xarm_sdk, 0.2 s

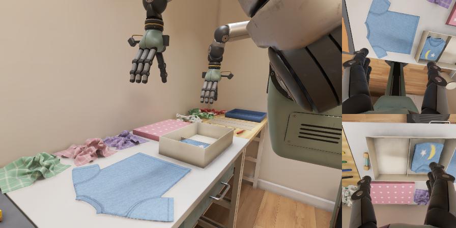R 400 -399 250, 0 0 -100, 0 100 0, 126, tips 0 -75 145, 23 74 147, 0 74 147, -23 74 147. L 486 5 342, 0 0 -100, 0 -100 0, 126, tips 0 76 145, 23 -74 147, 0 -74 147, -23 -74 147. Base. Camera 125 538 352, 46 -86 -19, -88 -48 5
right.set_servo_cartesian([399.8, -399.2, 250.0, 179.9, -0.1, 180.0])
right.set_gripper_position(850)
right.move_thumb(0.0, -75.3, 145.1)
right.move_index(23.0, 73.6, 146.7)
right.move_middle(0.0, 73.6, 146.7)
right.move_ring(-23.0, 73.6, 146.7)
left.set_servo_cartesian([485.7, 4.9, 342.4, -179.9, 0.2, 0.0])
left.set_gripper_position(850)
left.move_thumb(0.0, 75.7, 144.9)
left.move_index(23.0, -74.0, 146.6)
left.move_middle(0.0, -74.0, 146.6)
left.move_ring(-23.0, -74.0, 146.6)
base.move(0.0, 0.0, 0.0)

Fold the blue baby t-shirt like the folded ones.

right.set_servo_cartesian([399.5, -398.1, 250.6, 179.9, -0.1, 180.0])
left.set_servo_cartesian([485.4, 6.0, 342.6, -180.0, 0.2, 0.0])
base.move(8.9, 42.6, -2.3)
